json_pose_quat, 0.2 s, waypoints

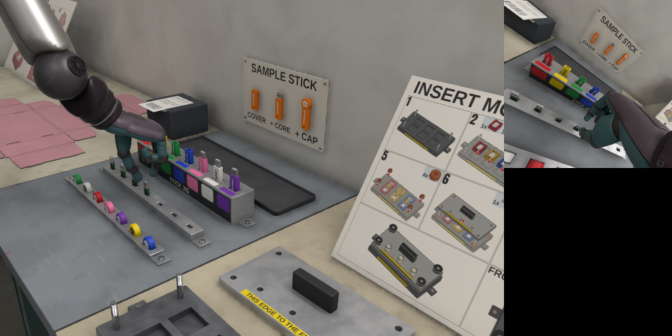R 509 13 61, 5 -1 -100, 99 -9 5, 5, tips 15 33 124, 16 62 125, 7 44 74, -10 40 66, -21 39 60. Base. Camera 145 -735 447, 58 70 -42, 78 -63 1
{"arm": {"position": [0.509, 0.013, 0.061], "rotation": [0.020, 0.737, 0.675, 0.017], "gripper": 0.005, "thumb": [0.015, 0.033, 0.124], "index": [0.016, 0.062, 0.125], "middle": [0.007, 0.044, 0.074], "ring": [-0.010, 0.040, 0.066], "little": [-0.021, 0.039, 0.060]}, "base": [0.000, 0.000, 0.000]}

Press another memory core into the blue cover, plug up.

{"arm": {"position": [0.509, 0.013, 0.060], "rotation": [0.019, 0.737, 0.675, 0.017], "index": [0.015, 0.062, 0.125]}}
